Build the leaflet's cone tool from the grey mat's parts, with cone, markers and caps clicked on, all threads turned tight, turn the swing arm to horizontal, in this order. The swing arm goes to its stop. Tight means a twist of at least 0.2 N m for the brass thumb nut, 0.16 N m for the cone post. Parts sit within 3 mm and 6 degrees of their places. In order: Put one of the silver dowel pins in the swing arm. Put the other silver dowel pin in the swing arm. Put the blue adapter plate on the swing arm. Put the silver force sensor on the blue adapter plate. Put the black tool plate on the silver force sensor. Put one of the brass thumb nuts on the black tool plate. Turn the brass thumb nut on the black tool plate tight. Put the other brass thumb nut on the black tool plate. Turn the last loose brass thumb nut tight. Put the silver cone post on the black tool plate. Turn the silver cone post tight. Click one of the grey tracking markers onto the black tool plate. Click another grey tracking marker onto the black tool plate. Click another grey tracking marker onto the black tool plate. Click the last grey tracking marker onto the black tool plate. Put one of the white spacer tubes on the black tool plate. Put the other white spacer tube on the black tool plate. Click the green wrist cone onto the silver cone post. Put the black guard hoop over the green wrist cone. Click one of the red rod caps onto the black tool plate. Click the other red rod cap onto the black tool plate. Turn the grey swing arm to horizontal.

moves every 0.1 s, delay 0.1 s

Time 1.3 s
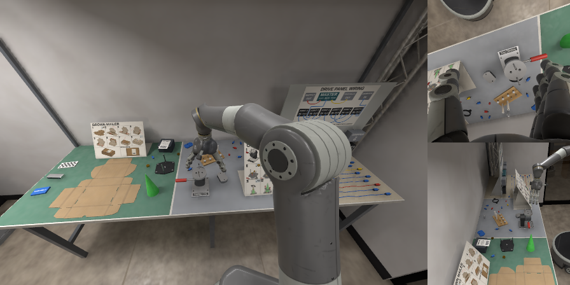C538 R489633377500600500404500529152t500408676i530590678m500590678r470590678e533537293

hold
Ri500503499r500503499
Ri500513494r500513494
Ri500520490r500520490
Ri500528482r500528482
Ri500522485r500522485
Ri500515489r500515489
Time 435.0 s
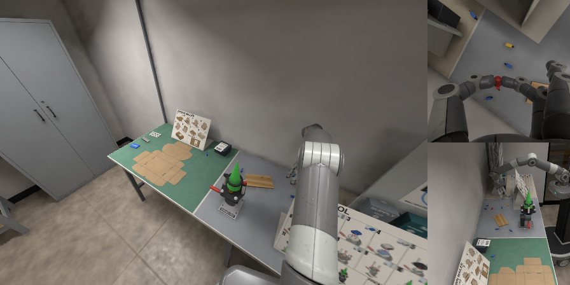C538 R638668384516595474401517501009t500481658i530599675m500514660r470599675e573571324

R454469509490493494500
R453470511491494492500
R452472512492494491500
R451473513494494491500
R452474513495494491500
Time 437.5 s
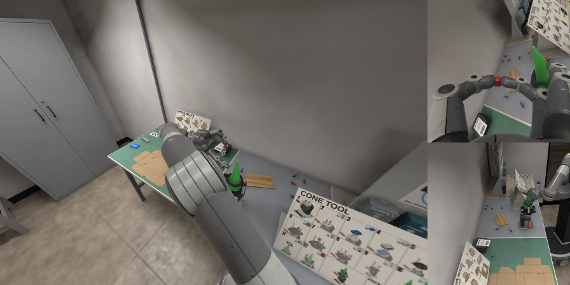C538 R514614388594533511488560421009t500481658i530599675m500514660r470599675e488559295

R498523484482487484500
R501525485482488484500
R502527486482488485500
R503528487482489485500
R505528488485491486500
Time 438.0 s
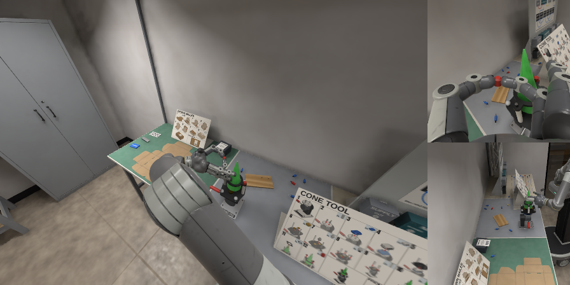C538 R513627380595511528524527407009t500481658i530599675m500514660r470599675e481560288

R504528490488493489500
R503526493491495493500
R503523496494497496500
R502516498
R501507499499500500500
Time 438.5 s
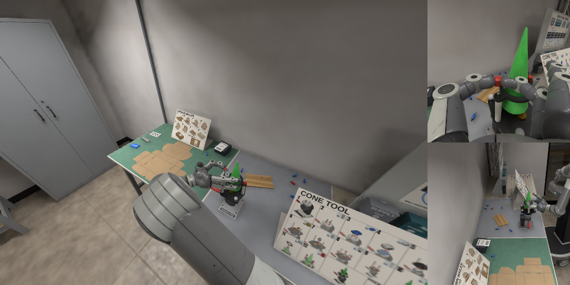C538 R515641375592500539539501408009t500481658i530599675m500514660r470599675e475567288

hold
hold
hold
R501501500
R501503499
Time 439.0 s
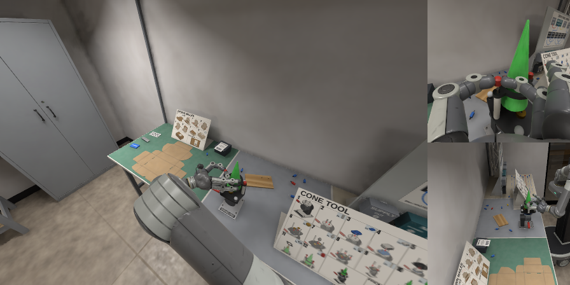C538 R515643375592500539539500408009t500481658i530599675m500514660r470599675e475567289

R501505499
R501505500
R500504500
R500503500
R500503500
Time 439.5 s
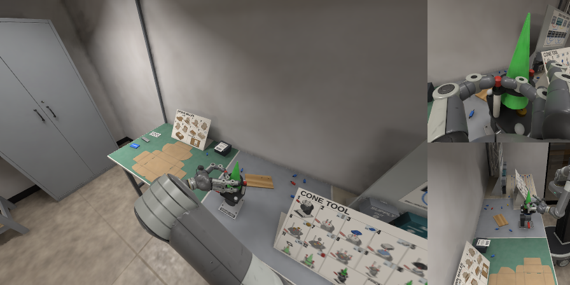C538 R515645375592500539539500408009t500481658i530599675m500514660r470599675e474569289

hold
R500501500
hold
hold
R501501500
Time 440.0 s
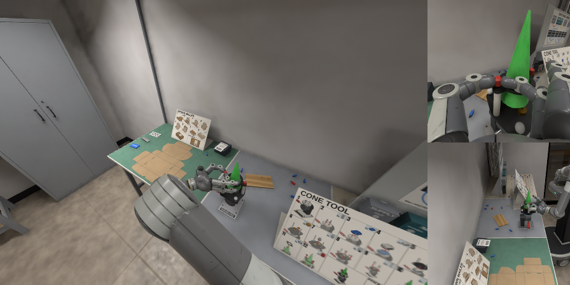C538 R515646375592500539539500408009t500481658i530599675m500514660r470599675e474569290

R501502500
R500502500
R500502500
hold
hold
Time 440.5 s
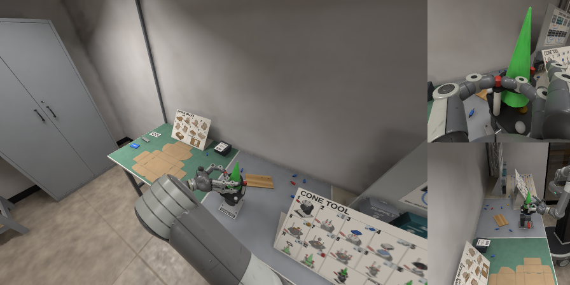C538 R516647375592500539539500408009t500481658i530599675m500514660r470599675e474570290

hold
Rt500503499m500495498
Rt500501500m500499500
Rt500498500m500501500
Rt500497500m500503500
Rt500496499m500504499
Rt500493499i500507496m500508499r500507496
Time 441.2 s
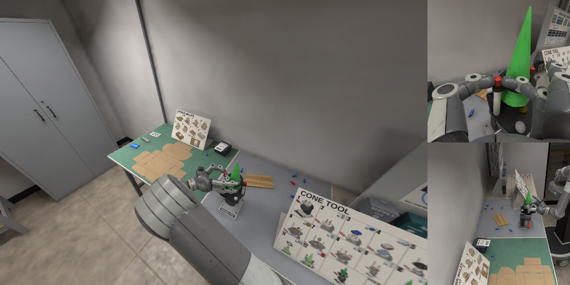C538 R516647375592500539539500408013t500480658i530599675m500516660r470599675e474570290

Rt500496500i500514491r500514491
Ri500515491r500519488
Ri500514490r500518487
Ri500513490r500513490
R497499498i500510492
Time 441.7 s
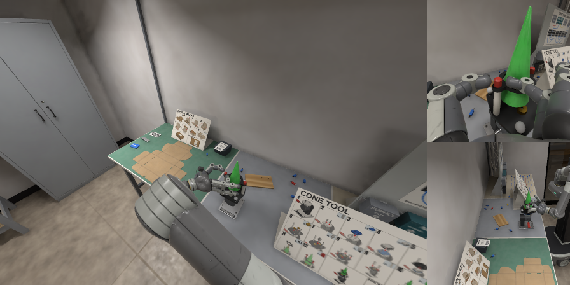C538 R516647375592500539539500408026t500474658i530614666m500523660r470617664e474570290

R492498496r500504496
R486495494i500503497
R480491491
R477488490
R478486490i500504496
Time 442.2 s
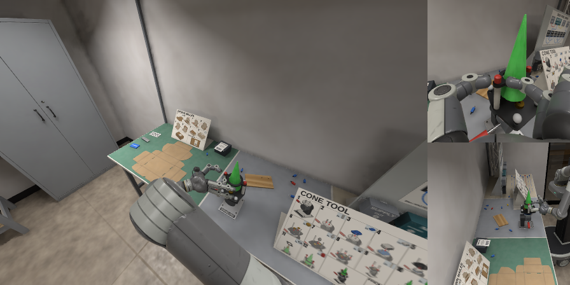C538 R509645372592500539539500408026t500474658i530622659m500523660r470624657e472570287

R484489493
R493495497
hold
hold
Ri500504496
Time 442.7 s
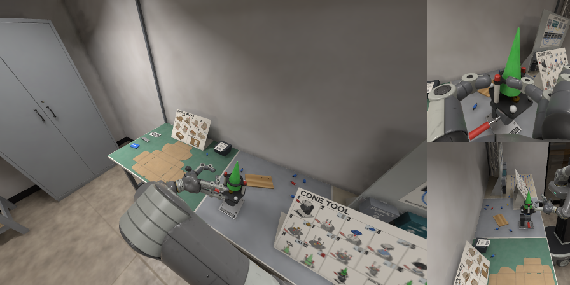C538 R502641369592500539539500408026t500474658i530622659m500523660r470624657e471568283

Rt500498503m500502503
Rt500485513m500516513
Rt500461521m500541520
Rt500445517m500552516
Rt500450507i500503497m500546506
Rt500467498
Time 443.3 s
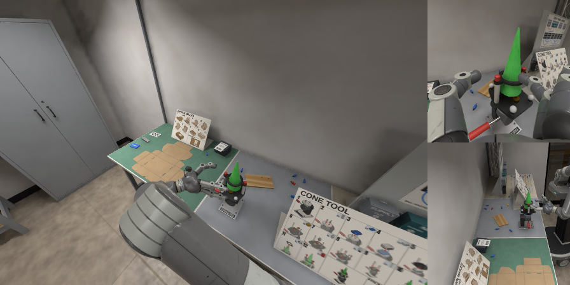C538 R503641369592500539539500408094t500443678i530622659m500560680r470624657e471569283

Rt500482496m500516498
Ri500503497m500508498
Rm500504499
R502500499500500501500t500507499m500491499
R505499499501502503500t500512500m500488500
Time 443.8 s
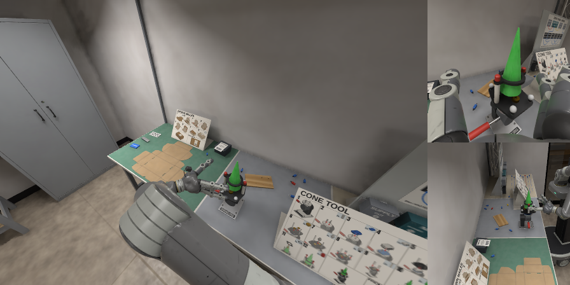C538 R503641369592500539539500408152t500407676i530621660m500590678r470624657e471569283

R507499498504502506500m500489499
R506499497506501508500t500509499m500489500
R505498496508501509500t500508499m500489500
R503497496510500510500t500507499m500488500
R502497496511499510500t500507500m500488500
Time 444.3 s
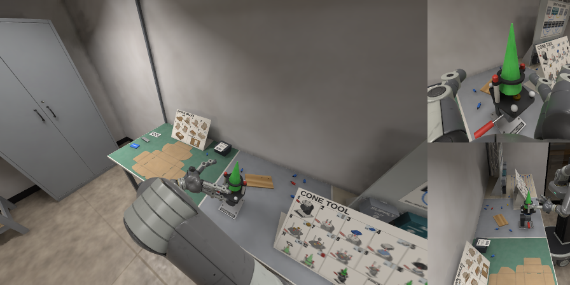C538 R505640368593507537536513408127t500422676i530621661m500572678r470624657e475564283

R501498496511499510500t500507500m500488500
R500498496511499511500t500508500m500488500
R499498496511499511500t500508500m500488500
R500498496510500511500t500509500m500488500
R500498497509500512500t500509500m500488500
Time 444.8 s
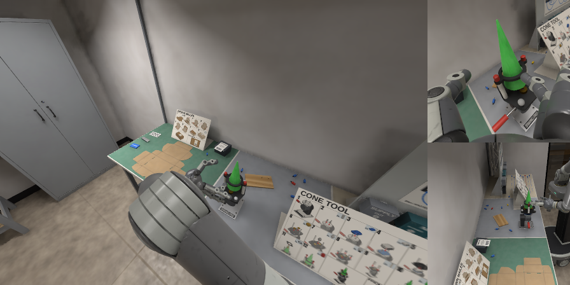C538 R505639366589517542533540414099t500432676i530621661m500554678r470624657e481556280

R501498497508502513500t500510500m500488500
R502497497506504513500t500510500m500488500
R502496499503506513500t500510500m500488500
R503496502498507512500t500510500m500488500
R504495505494507512500t500511500m500488500
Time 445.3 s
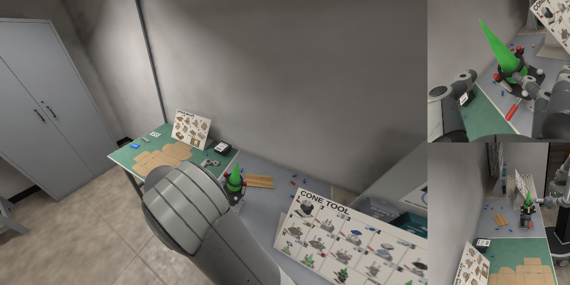C538 R506638365586532540516557420068t500445676i530621661m500537678r470624657e489548279

R504494506492507511500t500512500m500495500
R504494507492507511500t500512500m500495500
R503494507492506512500t500512500m500496500
R503494507493506513500t500512500
R504494506496506513500t500513500m500498500
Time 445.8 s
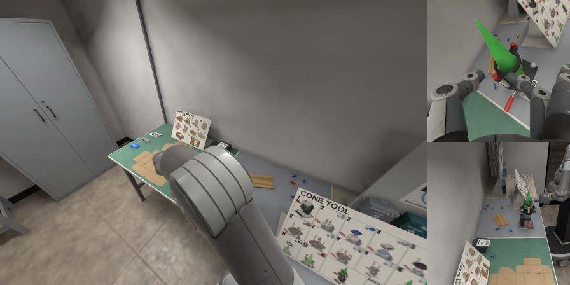C538 R507636367581554523494547412042t500461676i530620661m500525678r470624657e498544283

R504495506499506513500t500502499m500497499
R503496505501507514500t500504498i500502498m500492497r500497503
R504497504502508514500t500502500i500504496m500499500r500501500
R505497503502509513500t500507499i500503497m500495499r500498502
R504497503502509513500t500510498i500499500m500491497r500493505
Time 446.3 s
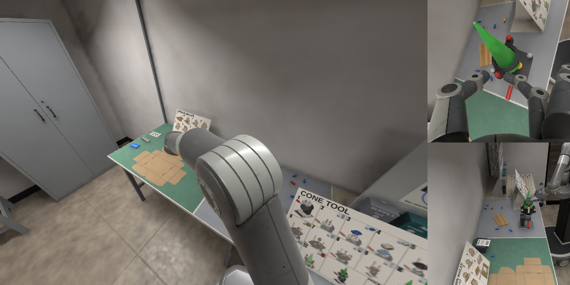C538 R509634370566574513471541414026t500470675i530620662m500519676r470624658e507540285

R504496504502508513500t500502500i500505495m500504501r500500499
R504496505501507513500t500500501
R505497506500506514500r500510491
R505498505499506515500r500509492
R505497505498506515500
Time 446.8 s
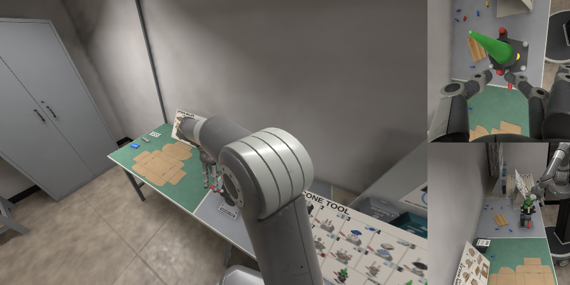C538 R511633373548588506449533421025t500474675i530618662m500522678r470619662e516536285

R506497504498506514500r500505496
R506498504499506514500
R505498503499507514500r500501499
R506497501500508514500
R506499501500508514500
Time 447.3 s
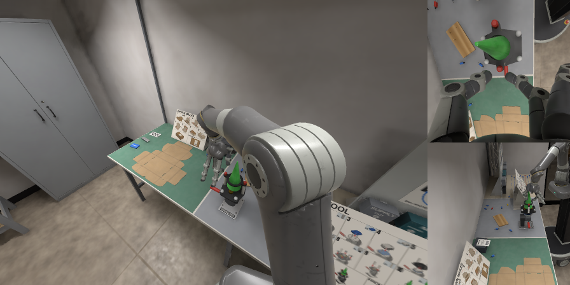C538 R513632375523597499433515428026t500474676i530619662m500523678r470625657e524534285

R505501500500507513500
R504503501500507511500
R504506501500506509500
R503508500500504507500
R502510500500503504500
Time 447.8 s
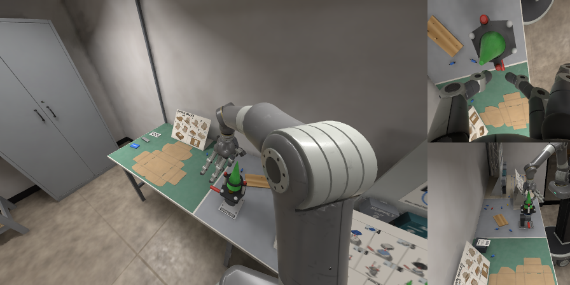C538 R515633375501600497422499438026t500474676i530619662m500523678r470625657e530533284

R501508500
R500504500500500501500
hold
hold
hold
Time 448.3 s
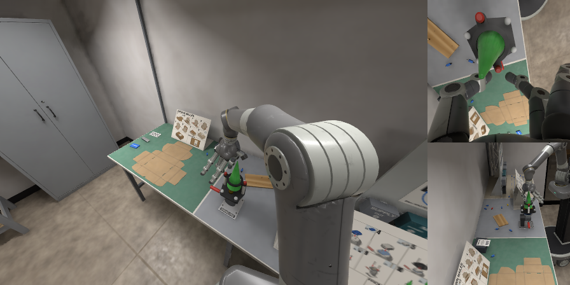C538 R515636375496600497420495440026t500474676i530619662m500523678r470625657e531533285

R500506500
R500512500
R500515500
R500514500
R500511500
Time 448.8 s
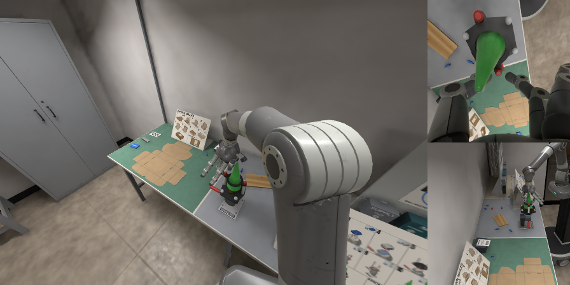C538 R515641375496600497420495440026t500474676i530619662m500523678r470625657e531534287

R500508499
hold
R500501500
hold
Rt500505500m500495500
hold
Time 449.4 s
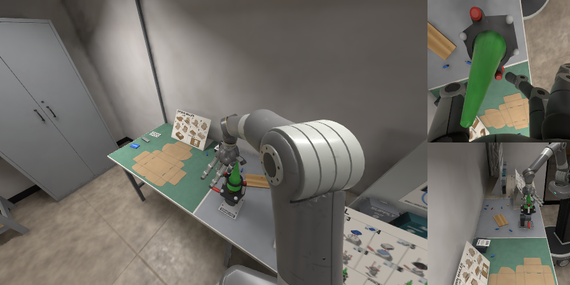C538 R515644375496600497420495440026t500474676i530619662m500523678r470625657e531534288

Rt500505500m500495500
Rt500505500m500495500
Rt500505500m500495500
Rt500505500m500495500
Rt500502499m500496498
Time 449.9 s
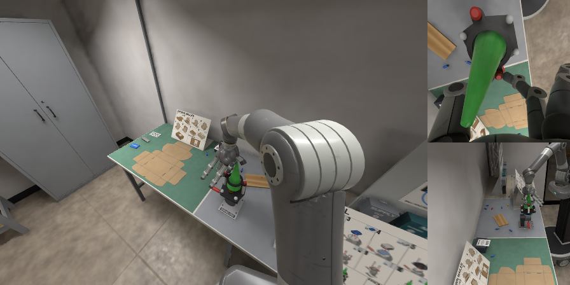C538 R515644375496600497420495440014t500480676i530619662m500517678r470625657e531534288

Rt500505497i500503497m500490495r500496503
Rt500509496i500499501m500484493r500493506
Rt500511496i500495504m500483493r500493506
Rt500511496i500494504r500492506
Ri500494505r500492506
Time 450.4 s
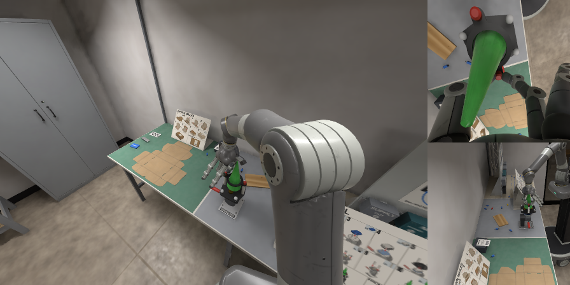C538 R515644375496600497420495440011t500481675i530616664m500515677r470619661e531534288

Ri500494504r500492506
Ri500492505r500492505
Rr500492505
Ri500494503r500492505
Ri500495502r500492505
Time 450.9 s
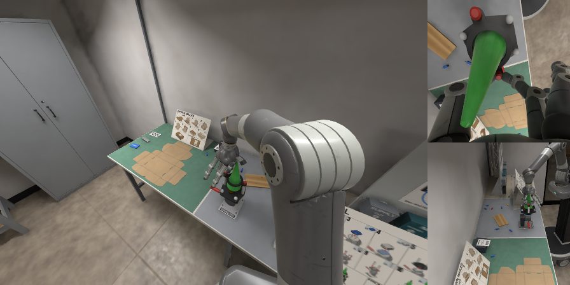C538 R515644375496600497420495440010t500482675i530605671m500515677r470607670e531534288

R501501500i500495502r500493504
R501503500i500494503r500496502
R500505500i500494503
R500505500r500498500
R500506500
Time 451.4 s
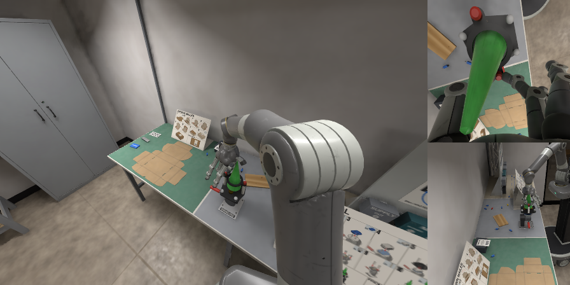C538 R515645375496600498420496440010t500482675i530597675m500515677r470599675e531535288

Rr500497501
R500505500
hold
R500504500
R500501500
R500499500
R500498500
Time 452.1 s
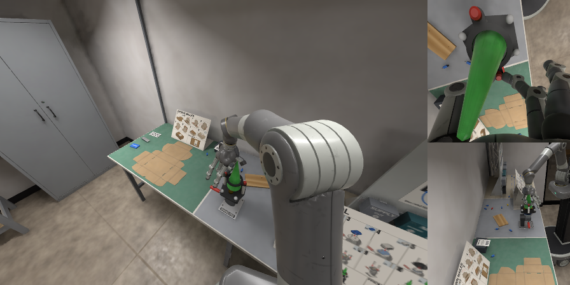C538 R515645375496600497420495440010t500482675i530595676m500515677r470595676e531535288

R500497500
R500497500
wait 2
Rt500513495m500481492r500499500
R501499500t500510496m500485494
Rt500503499m500495498r500501500
R500499500t500499500m500501500r500501500
Rt500497500m500502500
Rt500496500m500503500
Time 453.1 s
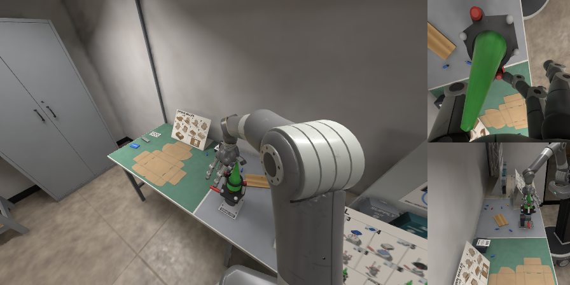C538 R515645375496600497420495440012t500481676i530595676m500517678r470596676e531534288

Rt500496500m500503500
hold
Ri500513493m500502500r500513493
R501499500t500497500i500517491m500504500r500519489
R503492501500503499500t500496500i500520487m500505500r500522486
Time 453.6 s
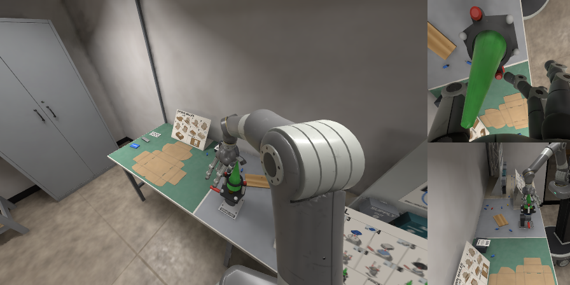C538 R515644375496600497420495440021t500477676i530597675m500520678r470598675e531534288

R507484504501507499500t500496500i500516489r500516489
R512482507501512498500i500513490r500511491
R518483509501516497500i500509493r500506495
R522485510502520497500i500505496
R525486510502523496500r500505496
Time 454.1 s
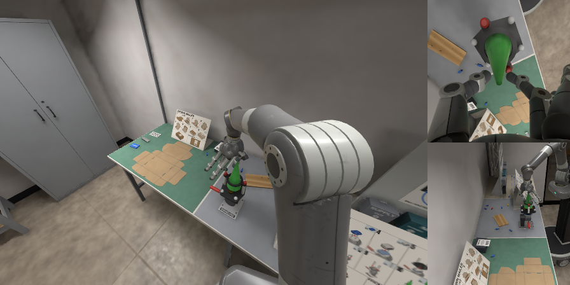C538 R522636378500600500409499458029t500473676i530623659m500525678r470621661e531534286

R528488508501525495500i500501499
R530491507501525495500r500503497
R531492505500525495500e496502503
R532493502500525495500i500503497
R531495500499524495500
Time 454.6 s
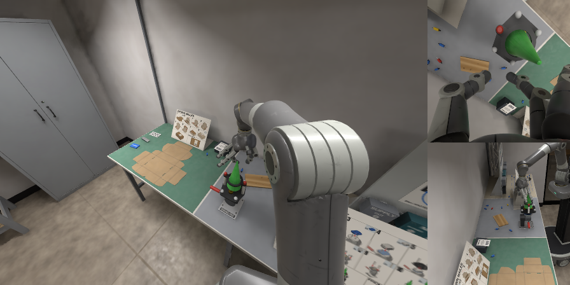C538 R538631382508600499400508505030t500472676i530622660m500525678r470625657e531534287

R532496498499525495500
R533497497498525495500
R532497496498525495500
R532498495497525495500
R532498493497524495500
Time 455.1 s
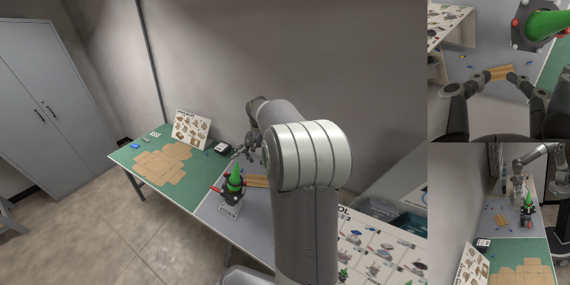C538 R556629380515598491416517551030t500472676i530622659m500525678r470625657e531536291

R532499492497524496500
R532500491497525497500
R532500489496525497500
R532501488495525497500e502510516
R531501487495525497500
